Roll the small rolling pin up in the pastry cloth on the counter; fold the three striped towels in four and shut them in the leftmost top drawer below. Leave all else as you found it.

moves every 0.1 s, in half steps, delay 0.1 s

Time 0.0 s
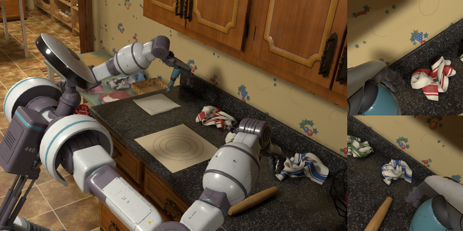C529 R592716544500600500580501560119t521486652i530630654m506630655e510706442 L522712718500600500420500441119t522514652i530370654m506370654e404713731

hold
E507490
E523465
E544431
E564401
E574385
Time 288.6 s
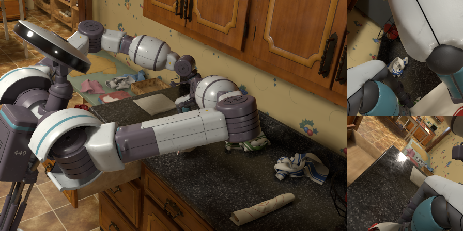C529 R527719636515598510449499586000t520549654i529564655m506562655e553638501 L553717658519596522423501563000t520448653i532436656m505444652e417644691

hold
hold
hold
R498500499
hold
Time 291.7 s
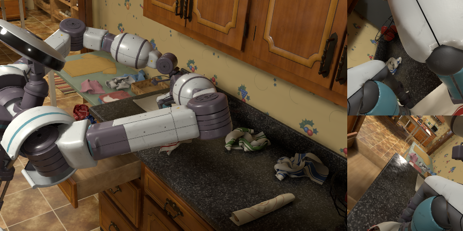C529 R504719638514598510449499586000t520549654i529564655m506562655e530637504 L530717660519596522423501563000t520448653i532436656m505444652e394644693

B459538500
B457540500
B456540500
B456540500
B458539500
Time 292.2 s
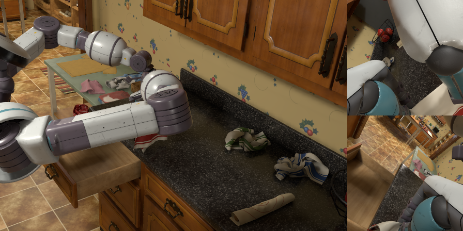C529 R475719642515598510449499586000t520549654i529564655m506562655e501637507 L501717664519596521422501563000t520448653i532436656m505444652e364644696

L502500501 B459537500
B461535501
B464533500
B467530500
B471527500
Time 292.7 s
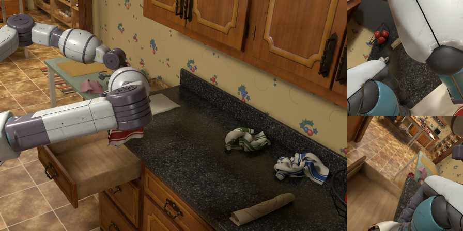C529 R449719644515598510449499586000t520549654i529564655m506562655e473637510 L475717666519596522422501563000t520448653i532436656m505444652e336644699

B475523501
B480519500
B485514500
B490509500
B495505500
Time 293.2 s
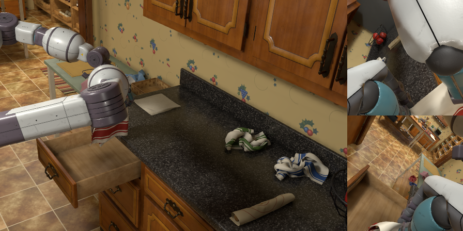C529 R429719646515598510449499586000t520549654i529564655m506562655e457637512 L456717669520596521422502563000t520448653i532436656m505444652e320644701

hold
hold
hold
hold
hold
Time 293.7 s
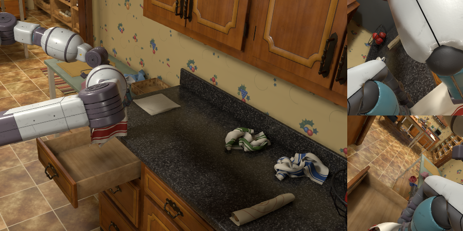C529 R429719646515598510449499586000t520549654i529564655m506562655e455637512 L455717669519596522422501563000t520448653i532436656m505444652e318644701

L498498499
R500500500 L500500500
hold
hold
hold
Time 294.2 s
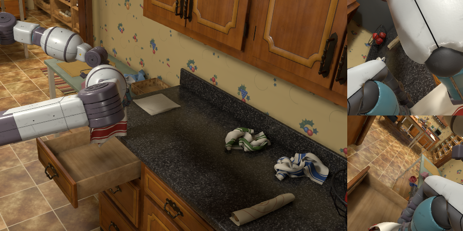C529 R428719646515598510449499586000t520549654i529564655m506562655e455637512 L455717669519596522422501563000t520448653i532436656m505444652e318644701

hold
hold
hold
hold
hold
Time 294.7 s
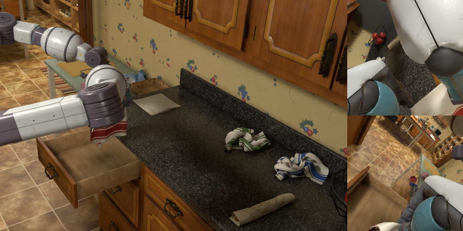C529 R428719646515598510449499586000t520549654i529564655m506562655e455637512 L455717669519596522422501563000t520448653i532436656m505444652e318644701

hold
hold
hold
hold
hold
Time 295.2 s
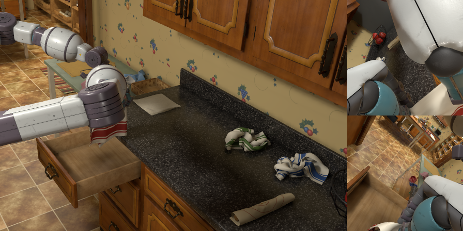C529 R428719646515598510449499586000t520549654i529564655m506562655e455637512 L455717669519596522422501563000t520448653i532436656m505444652e318644701

hold
hold
hold
R493504490 L493504490497502498500
R487508478499500502500 L487508478494502498500
R483512470 L481512468492502497500
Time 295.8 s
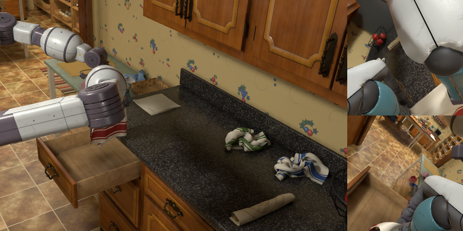C529 R428719646514598510449499586000t520549654i529564655m506562655e455637512 L454717668520596521423502563000t520448653i532436655m505444652e318644701

R481514466497500500500t504531488i499478491m501490495 L480512463492504494500
R480516463496500502500t503524491i500483493m501492496 L479516462490504493500e479520512
R480514463t503519494i499486495m500494497 L479516462489504494500e482524511
R482514467498500503500t502520493 L481514466491504496500e483520510
R486512472 L484512471492502497500
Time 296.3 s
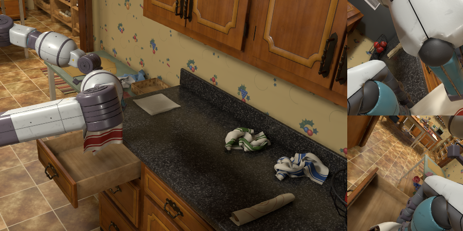C529 R422723636513599508449500586000t520548654i531564655m506562655e455636506 L449721658525596512425511565000t520448653i532436655m505444652e313647704

R492506484 L492506481494502498500t505470487i496523490m502505497
Lt504477491i496518493m502503499
Lt503484495i497514495m501501500
Lt503485495i499514495
Lt504481493i500517493m501503498
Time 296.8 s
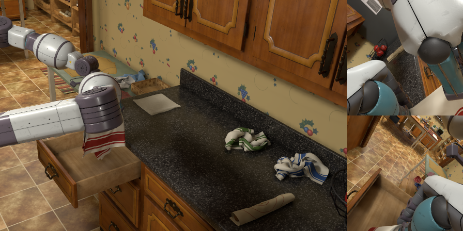C529 R421724633512599507449500586000t520548654i531564655m505562655e455637503 L447722654526596509426514566000t520448653i530435656m506443653e312649704

R502504501 L501506498t503484494i499514495m501501499e504494498
R500514500499500502500e501502506 L501516498e510468493
R498530499e501508508 L498530499e518460486
R500540500e501514508 L500540500499500502500e520460483
R501552498e504528508 L498552499e523476482
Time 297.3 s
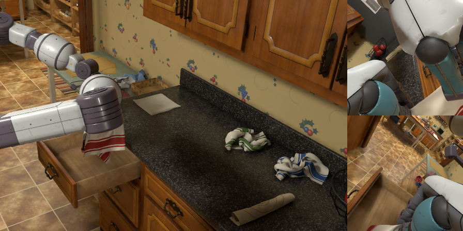C529 R421728633511599507449500586000t520548654i531564655m505562655e455637504 L447727654526596509426514566000t521449653i531435656m506443653e313644703

R503554500e504530508 L502554501e524484481
R502546501e504530505 L502544501e518492483
R500544500e504534505 L500542500e515504486
R498540499e505536504 L498542499e512514491
R498534499e503532502 L500534500e506520495
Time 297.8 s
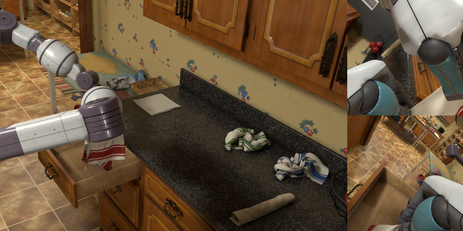C529 R421742633511599507449500586000t520548654i531564655m505562655e456646506 L447740654525596508426514565000t521449653i531435656m506443653e319642699

R500534500e503532502 L500534500e504526498
R502540501e504534505 L500540500e504532501
R502540501e504532505 L500540500e504532501
R500536500e502530504 L502536501e502532501
R500540500e502534504 L500538500e503536502
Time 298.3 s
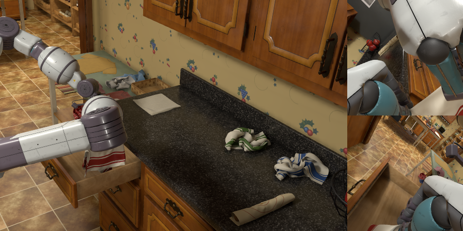C529 R421751633512599507449500586000t520548654i531564655m505562655e457654507 L447750654525596508426514566000t521449653i531435656m506443653e320649699

R500540500e502534504 L500538500501500498500e502536504
R500538500e502532504 L500538500e502534504
R500536500e502530504 L500536500e503532502
R500536500e502530504 L500536500e503532502
R500536500e502528504 L500536500e503532502
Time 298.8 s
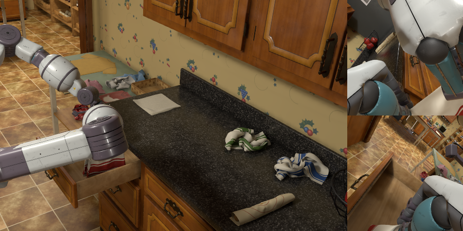C529 R421761633512599507449500586000t520548654i531564655m505562655e457662508 L447759654526596509426514566000t521449653i531435656m506443653e321657699

R499532502e500524503 L500532500e502530501
R499520502e500520500 L500520500e497524500
Re498510499 Le497514500
R500498500501500498500 L500498500
hold
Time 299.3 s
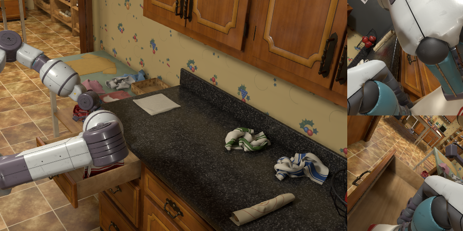C529 R421766634512599507449500586000t520548654i531564655m505562655e457668508 L447765654526596509426514566000t521449653i531435656m506443653e321664700

hold
hold
hold
hold
hold
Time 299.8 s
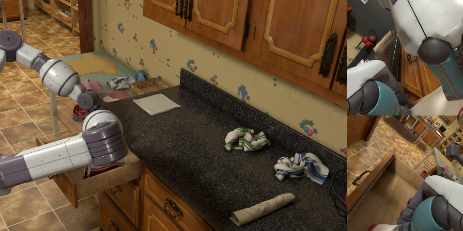C529 R421766634512599507449500586000t520548654i531564655m505562655e457667508 L447765654526596509426514566000t521449653i531435656m506443653e321664700

hold
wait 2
R499510502502502501500e507516498 L499510502501500498500
R498518503505504504500e511528496 L496518505500500497500
R499526504508504503500e512534494 L495524506
R500526507508504503500e512534494 L496526509497500498500
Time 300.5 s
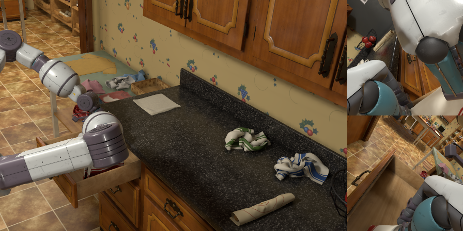C529 R421767634512599508450499586000t520548654i531564655m505562655e458670508 L447766655526596509426514566000t521449653i531435656m506443653e321664700

R496524509509504504500e511534496 L492526511497500498500
R492522511509504504500e511532496 L489524514498500496500
R488522513509504504500e512540501 L488520516498500496500
R487518518509504504500e510534507 L486520519497500498500
R486518522509506504500e508528513 L482518524497500498500
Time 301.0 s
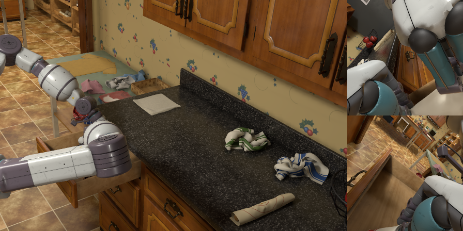C529 R419774636509599515453491588000t520548654i531564655m505562655e461679507 L445772657529595507426517565000t521449653i531435656m506443653e318671704

R482518527509506504500 L480518527497500498500
R480518527509504504500 L478516529498500496500
R480518527509504504500 L478520529497500498500
R482520524508504503500 L480522527497500498500
R482522524508504503500t503522492i498486494m501493496 L481522528497500498500e459554522
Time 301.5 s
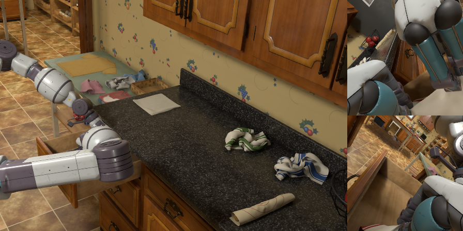C529 R414779643505597522458482589000t520548654i531564655m505562655e463686511 L440777664531595505427521565000t521449653i531435656m506443653e309681709

R482524524508504503500t503520493i499487495m501494497 L480524527498500496500
R482526524508504503500 L480526527497500498500
R482524524508504503500i499486495 L482522524497500498500
R483526522508504503500t503521492i498485494m501493496e506560509 L482524524t503481493i498515494m500502498
R484524521508504503500e504556508 L482526521500500497500t503482494i498514495m500502499
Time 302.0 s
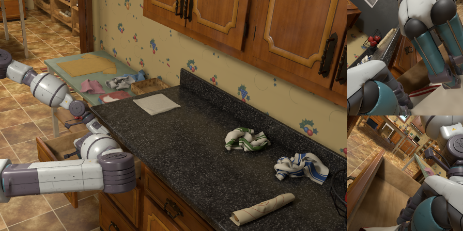C529 R410784649503596527461476589000t520548654i531564656m505562655e466701515 L436782671533594503427524564000t520449654i531436655m506443653e299693714

R484524521508502503500t503525491i498483493m501492496 L483526522t503483494
R486526519t503522493i498486495m501493497 L484526521498500499500
R486524519t503520494i499487495m501494497 L487522520
R487524518 L487524518
R488522516 L488524516
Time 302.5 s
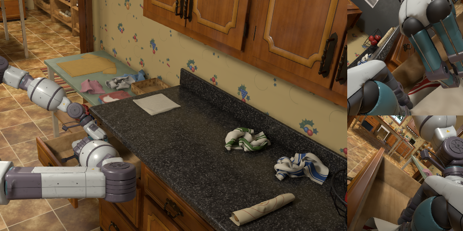C529 R405791655502595531463471589000t520548654i530564655m506561655e466712519 L431789676535594502428526564000t520449653i530435656m506442653e293701716

R489522514 L488522513
R490520513 L490520513
R492520511 L492518511
R493516510 L493518510
R495510506 L495512506
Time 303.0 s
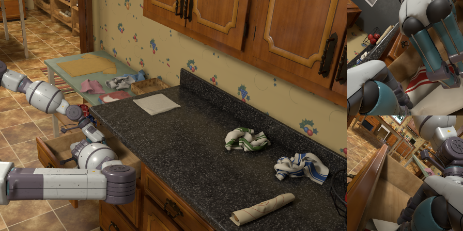C529 R402796659502595531463471589000t520548654i530564656m506562655e465718524 L428794680535594502428526564000t520449653i530435656m506442653e291706716

hold
hold
hold
hold
R500502500 Li499514495m500502499
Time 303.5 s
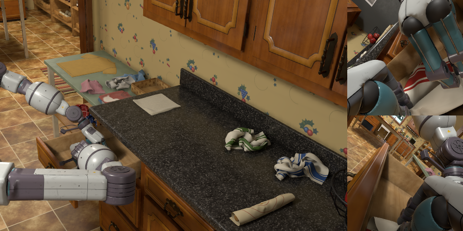C529 R402797660502595532463471589000t520548654i530564656m506562655e465720525 L428796681535594502428526564000t520449653i530435656m506443653e290707716

Rt502511496i499494498m500500498 Lt502492496i500506497m500495500
Rt501496498i499508500m499513500 Lt502507499i500492500m500488501
Rt501485499i499517499m500519499 Lt502516500i500483500m499473505
Rt502484499i500519499m500518500 Lt502517500i499481500m500479503
Rm500511500 Li500485499m500487499
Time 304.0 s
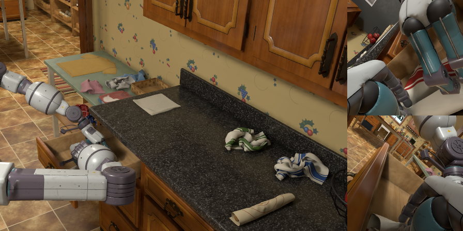C529 R402798660502595532463471589014t521541653i529575655m506576655e465720525 L428796681535594502428526564014t522459653i530425656m506424656e290707716

Rt500495500i500505500 Lt500505500i500495499m500497498
Rm500501500
hold
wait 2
R500480500 L499480502e493494500
R500458500 L499458502e487486500
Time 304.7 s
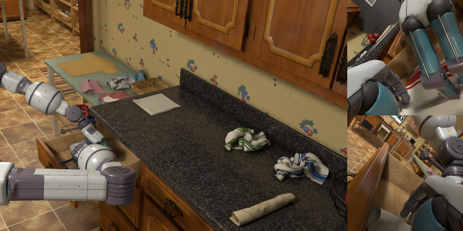C529 R402798660502595532464471589031t521532653i530584655m506583655e465720525 L428796681535594502428526564031t522467653i530416655m506417655e290707716

R501444498 L498444503e486472499
R501448496500502500500 L496448502e488474499
R504444495500504500500 L498442506500496500500
R506452489498508503500 L491454508498492503500
R516448482498512503500e502474471 L484452515496488502500
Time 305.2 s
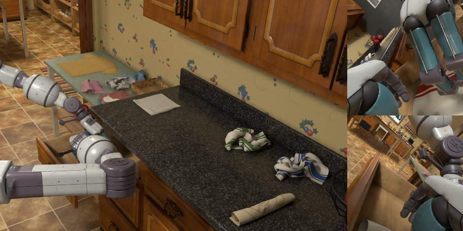C529 R402786659502595532465471589031t521532653i530583655m506583655e466711523 L427784682535594502427526563031t522467653i530416655m506417655e287701716

R524450471498514503500e501474458 L474454518495484504500
R537454457496516502500e501472441 L465456524495482504500
R544452448496516505500e499468427 L458456529495482504500
R551456441496516505500e496468422 L454460531494482505500
R554458438495518504500e494470418 L455462534494480505500
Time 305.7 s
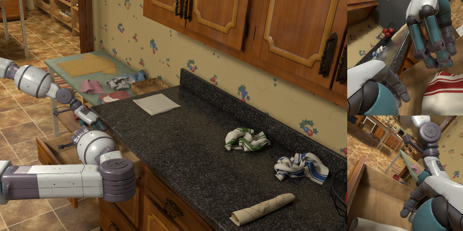C529 R410773651503596529477472593031t521532653i530583655m506583655e466704511 L420772687532595503418526551031t522467653i530416655m506417655e277690714

R555460439495518504500 L457464531495480504500
R553458442498518503500 L463462530495482504500
R553462445498518503500 L465464527494482505500
R552466447498518503500 L469466524493484502500
R554468451499518504500e483490430 L470468523493484502500
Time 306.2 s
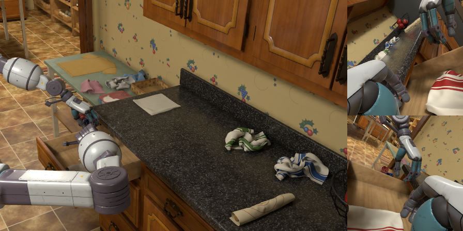C529 R423762635504596527493474596031t521532653i530583655m506583655e463697490 L409763695529596502410526535031t522467653i530416655m506417655e264682711

R555472453500516503500e482498434 L472472521493484502500e466484489
R553472455500516503500e483498440 L477472520495484504500e468482489
R552476457499516502500e482498444 L476476519495484504500e471486488
R553476459498516503500e481498448 L478476519493486502500e478474486
R551480461498514503500 L480478517494486501500e483460482
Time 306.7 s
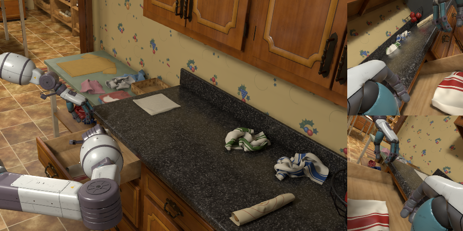C529 R437755623505596526509474596031t521532653i530583655m506583655e458696472 L402755700527596501406526520031t522467653i530416655m506417655e254678708

R549482464500514503500 L484482515496488502500e490458483
R545484466500512503500 L486484512496488502500e492462484
R543488469499512502500 L487486510496490502500e494468485
R536488475499510502500 L487488510496492502500e495468486
R522494484 L491494508499494502500e500476490
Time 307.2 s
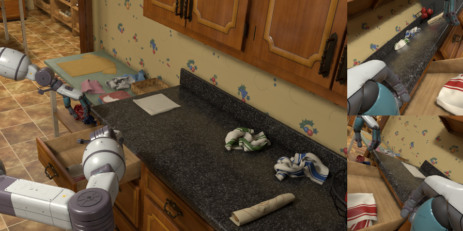C529 R451750613506597525521474594031t521532653i530583655m506583655e454696461 L397750704527596499404527508031t522467653i530416655m506417655e251670704

R508498493500502500500
hold
hold
hold
hold
R485502516497494500500
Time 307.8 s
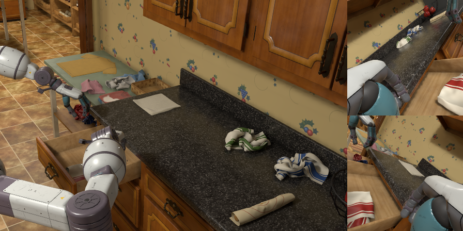C529 R452750612506597525523474594031t521532653i530583655m506583655e453696459 L396750705526597499404526506031t522467653i530416655m506417655e251667703

R471504533496488502500m500501500
R462508544494482501500
R458512546494480501500t500499500i500501500
R453514547493478502500e522488561
R448518546493478502500m500501500e521494568
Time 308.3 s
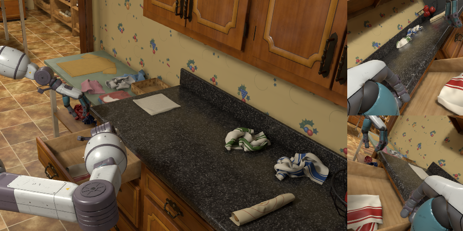C529 R445751619502598522512478597031t521532653i530584655m506584655e456693469 L396750705526597499404526506031t522467653i530416655m506417655e251667703

R447524548493476502500e521496573
R444528548493474502500t500499500i500501500e519494572
R444530545492474504500e518500573
R442532544492474504500
R437536541490472503500
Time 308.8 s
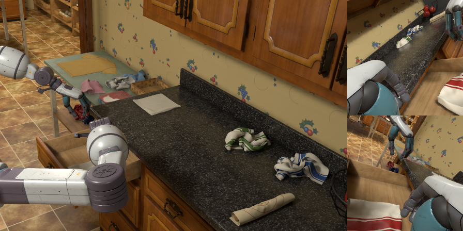C529 R431758631496599515492485599034t521531653i530585655m506585655e462691487 L396750705526597499404526506031t522467653i530416655m506417655e251667703

R434544538487472500500
R432548534487472500500e510514587
R436552529488472499500e507520585
R446554522488474499500e506524569
R458554516490478500500
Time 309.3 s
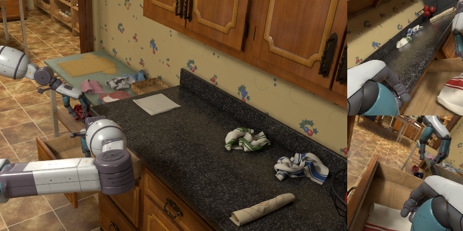C529 R416767639493600504470494595034t521531653i530585655m506585655e465693509 L396750705526597499404526506031t522467653i530416655m506417655e251667703

R474556508493484500500
R485556504
R493554502500498500500
R497548500
R498530499
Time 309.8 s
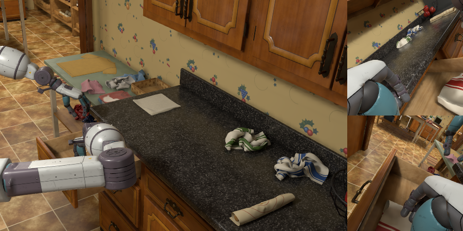C529 R408783642494600497456500590034t521531653i530585655m506585655e465699520 L396750705526597499404526506031t522467653i530416655m506417655e251667703

R500510500500500500500
hold
hold
R494506495e500510500
R486512492
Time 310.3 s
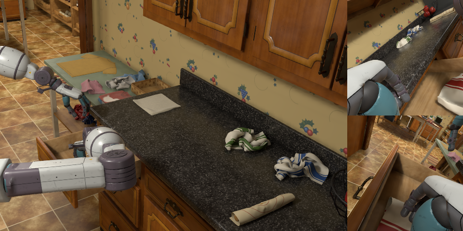C529 R407787642494600497456500590034t521531653i530585655m506585655e465701520 L396750705526597499404526506031t522467653i530416655m506417655e251667703

R483518490
R483520490
R484524491
R486526492
R490526493
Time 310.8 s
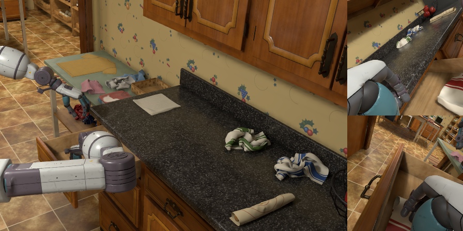C529 R403792639494600497456500590034t521531653i530585655m506585655e465703520 L396750705526597499404526506031t522467653i530416655m506417655e251667703

R492526494
R495526496
R497522498
R500512500
hold
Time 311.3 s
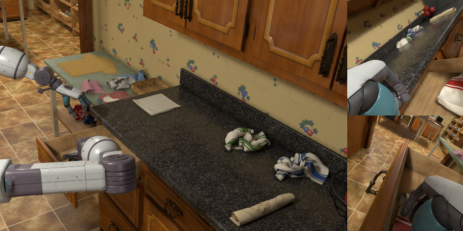C529 R401798638494600497456500590034t521531653i530585655m506585655e465705522 L396750705526597499404526506031t522467653i530416655m506417655e251667703

R500500500
hold
R500502500
R500508500
R500514500
R500518500
R500518500
